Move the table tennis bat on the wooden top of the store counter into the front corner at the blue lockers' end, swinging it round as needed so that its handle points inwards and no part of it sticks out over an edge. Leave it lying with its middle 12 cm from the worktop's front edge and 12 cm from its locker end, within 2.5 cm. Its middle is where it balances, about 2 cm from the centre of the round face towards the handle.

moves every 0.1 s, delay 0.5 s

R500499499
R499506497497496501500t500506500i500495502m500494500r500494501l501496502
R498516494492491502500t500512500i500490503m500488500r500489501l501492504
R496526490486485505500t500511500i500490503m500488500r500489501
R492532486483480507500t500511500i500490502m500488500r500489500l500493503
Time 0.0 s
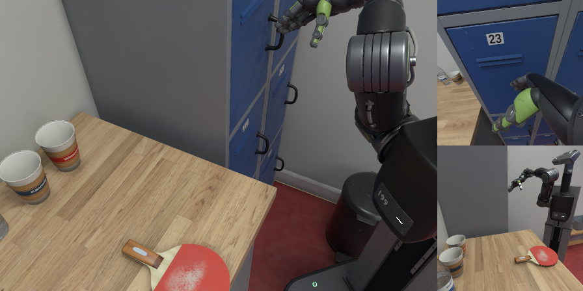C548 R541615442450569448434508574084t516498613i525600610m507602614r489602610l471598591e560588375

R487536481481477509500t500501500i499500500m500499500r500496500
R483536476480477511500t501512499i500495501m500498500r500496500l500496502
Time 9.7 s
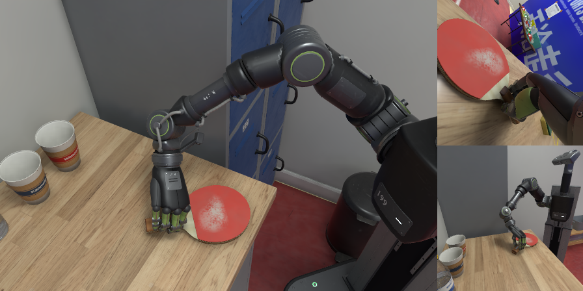C548 R470683363471595487541500409024t517533612i524575614m507572615r489570611l472571599e536602400

hold
Rt502521492i500495499
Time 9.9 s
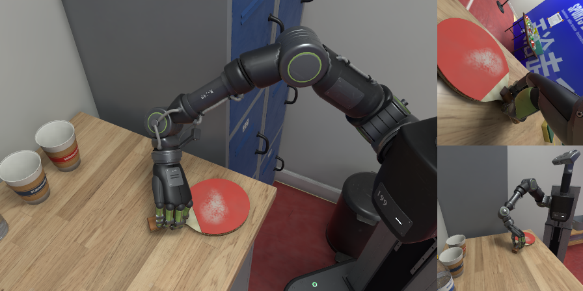C548 R471683365472595484548500412024t516533612i525574614m507572615r489570611l472571599e535603401

R501499499
Rt501511497i500498500m500493498
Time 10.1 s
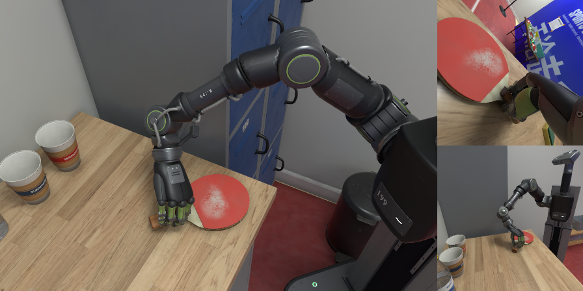C548 R472683367472595483551499414024t516533613i525574614m507572615r489570611l472571599e535603400

Rt500501500i500501500m500501500
R501498499t500499500r500501500l500501500
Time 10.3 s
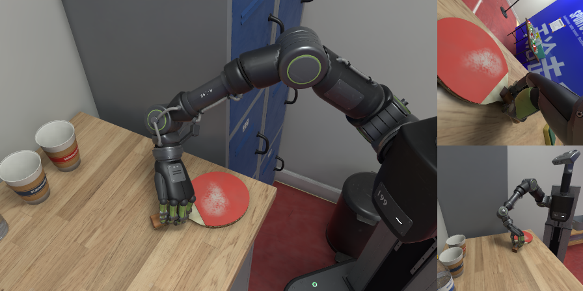C548 R472683367473595484551500414024t515532613i525574614m507572615r489570611l472571599e535603400

R501497499t500499500i500502500m500502500r500502500l500502500
Rt500499499i500503500m500502500r500503500l500503500
R501497500t500498499i500504500m500503500r500504500l500503500
R501491499t500490500i500510500m500508500r500510500l500506499
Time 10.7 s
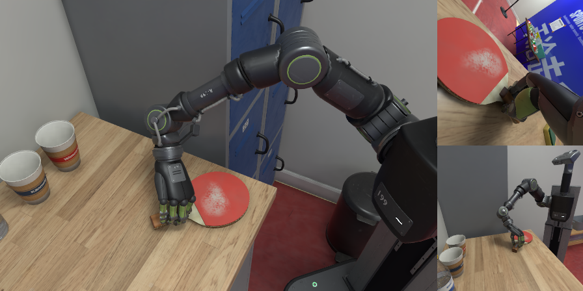C548 R472683367473595484551500414025t515532613i525573614m507572615r489570611l472571599e535603400

R501481499t501485501i500514499m500512500r500514500l500510498
R500468496t501482501i500517498m500515499r500516500l500514496
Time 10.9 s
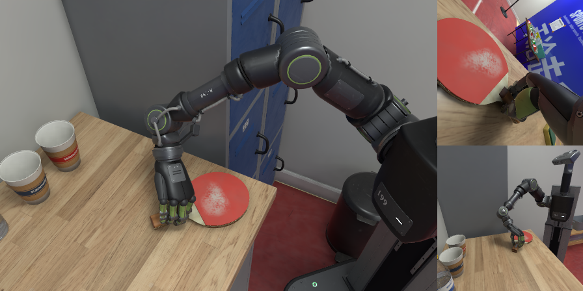C548 R472683367473595484551500414027t515530613i525574614m507573615r489570611l472571599e535603400

R499457493t501481500i500517496m500516499r500518500l499515495
R497450489t500482500i500513497m500516499r500517498l499514494
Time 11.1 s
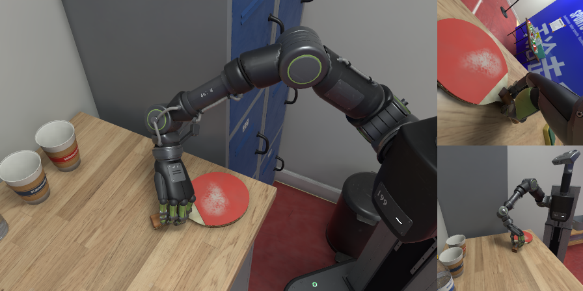C548 R472683367472595484551500414029t515529613i525574614m507574615r489571611l472573599e535602400

R495450485r500510498e506494495
R493455482
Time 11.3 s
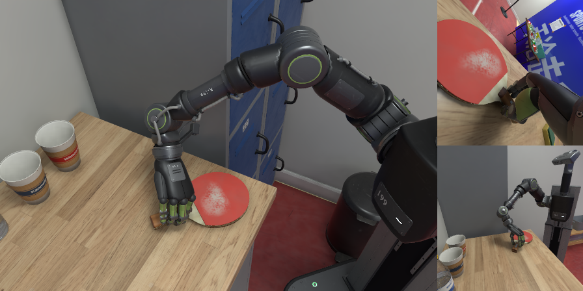C548 R472682367472595484551500414034t515527613i525577614m507577615r489575611l472576599e536602400

R493462481
R495475485
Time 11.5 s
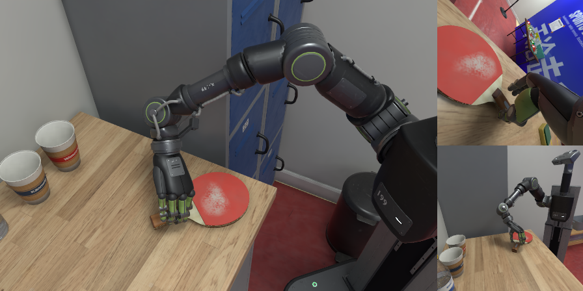C548 R472676367472595484551500414054t516516614i525587613m507586615r489586612l472583597e537600399

R498488491
hold
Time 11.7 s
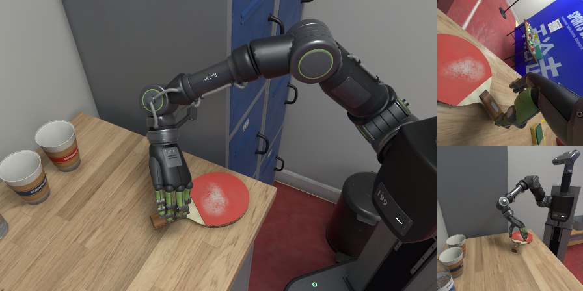C548 R472666365472595484551500414075t516505614i525595611m507597615r489598611l471593594e540598397

hold
hold
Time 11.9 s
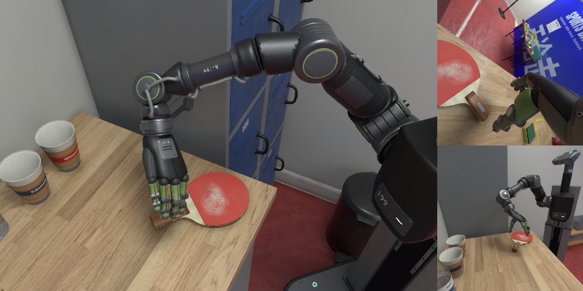C548 R470656361472595484551500414084t516499614i525600610m507602614r489602610l471597591e540597396

hold
hold
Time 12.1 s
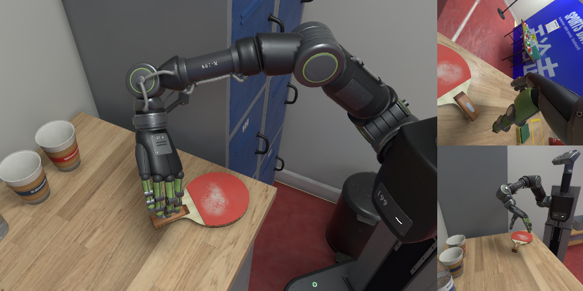C548 R469651358472595484551500414084t516498613i525600610m507602614r489602610l471597591e540598394

hold
hold
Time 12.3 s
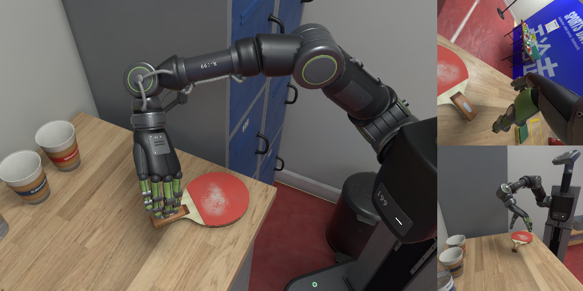C548 R468650358473595484551500414084t516498614i525600610m507602614r489602610l471597591e539598394

hold
hold
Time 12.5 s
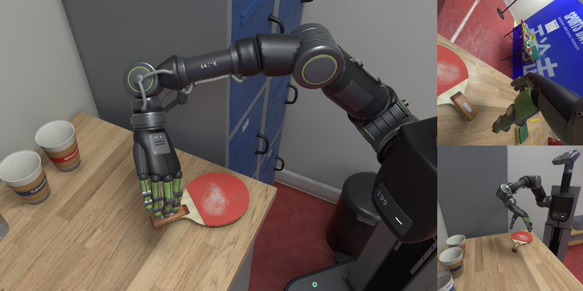C548 R468650358473595484551500414084t516498614i525600610m507602614r489602610l471597591e539598394

hold
hold
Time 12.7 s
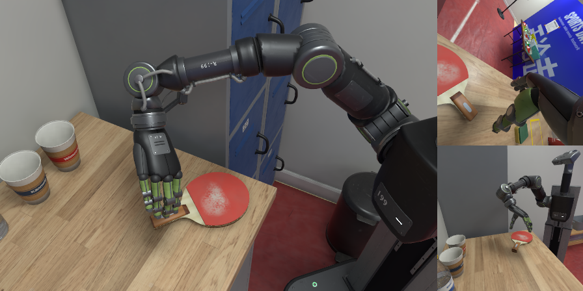C548 R468650358473595484551500414084t516498614i525600610m507602614r489602610l471597591e539598394

hold
hold
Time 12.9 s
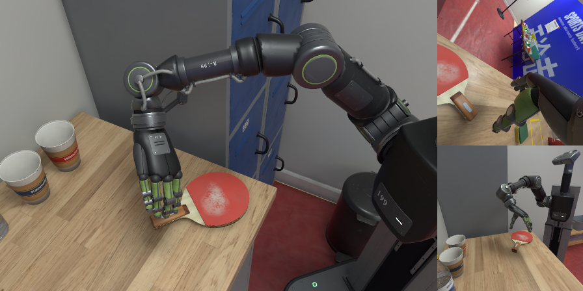C548 R468650358472595484551500414084t516498614i525600610m507602614r489602610l471597591e539598394

hold
hold
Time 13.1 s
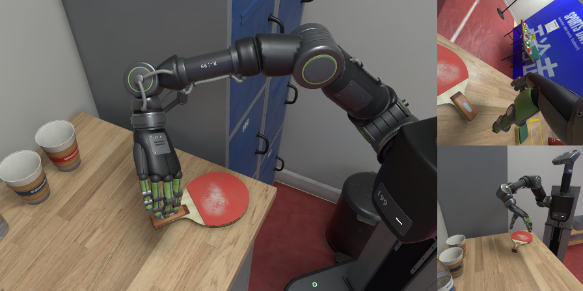C548 R468650358472595484551500414084t516498614i525600610m507602614r489602610l471597591e539598394

done
